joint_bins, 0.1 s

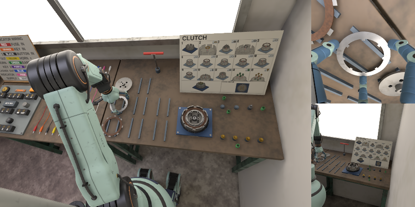R joints -25 33 106 -7 33 17, 416 212 14, 0 0 -100, 97 24 0, 103, tips 0 -58 147, 51 30 147, -52 30 146. Torso joints 236. Base. Camera 21 -212 810, 45 23 -87, 15 -97 -18

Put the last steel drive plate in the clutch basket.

128 127 128 128 129 128 157 128 128 128 128 128 128 128 128 128 128 128 128 128
